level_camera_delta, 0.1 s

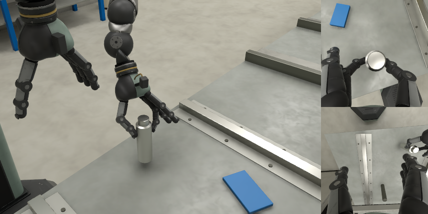R -205 334 538, 0 100 0, 67 0 74, 126, tips 0 -75 145, 23 74 147, 0 74 147, -23 74 147. L -52 543 691, 27 82 -50, -88 0 -47, 34, tips 0 28 145, 23 -86 142, 0 -24 146, -23 -86 142. Camera 665, -1 56 83, 100 1 0

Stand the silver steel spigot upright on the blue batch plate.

R500500500 L499492500500500500486t500469486i500501501m500546473r500501501
